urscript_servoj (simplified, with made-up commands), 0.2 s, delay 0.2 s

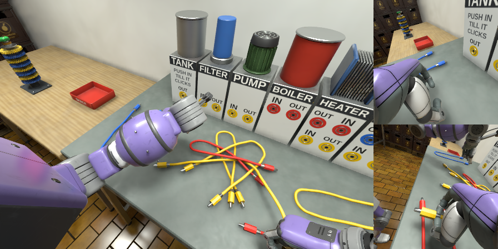R joints 45 52 -44 126 77 -68 -17, 304 -85 47, -23 6 -97, 27 96 0, 0, tips 16 37 105, 19 55 106, 7 45 62, -10 43 56. L joints 43 34 -27 112 -2 -111 112, 500 303 68, 37 -3 -93, -9 -100 0, 16, tips 17 -25 106, 17 -69 108, 6 -44 74, -10 -41 66. Torso joints 470. Base. Head 32 44. Camera 137 43 512, 61 38 -69, 53 -85 0
right: servoj([0.7780, 0.9010, -0.7728, 2.2040, 1.3501, -1.1883, -0.2978])
right: rq_move(255)
right: set_thumb([0.016, 0.037, 0.105])
right: set_index([0.019, 0.055, 0.106])
right: set_middle([0.007, 0.045, 0.062])
right: set_ring([-0.010, 0.043, 0.056])
left: servoj([0.7545, 0.5931, -0.4655, 1.9628, -0.0394, -1.9337, 1.9529])
left: rq_move(213)
left: set_thumb([0.017, -0.025, 0.106])
left: set_index([0.017, -0.069, 0.108])
left: set_middle([0.006, -0.044, 0.074])
left: set_ring([-0.010, -0.041, 0.066])
set_torso([0.470])
set_base([0.000, 0.000, 0.0000])
set_head([0.5570, 0.7683])

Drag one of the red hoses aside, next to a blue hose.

right: servoj([0.7762, 0.9014, -0.7721, 2.2040, 1.3495, -1.1858, -0.2969])
right: set_thumb([0.021, 0.061, 0.088])
right: set_index([0.025, 0.033, 0.089])
right: set_middle([0.007, 0.046, 0.062])
left: servoj([0.6832, 0.4703, -0.5255, 1.9779, -0.1889, -1.9600, 1.9975])
left: rq_move(212)
left: set_thumb([0.018, -0.025, 0.107])
set_base([0.000, 0.000, 0.0001])
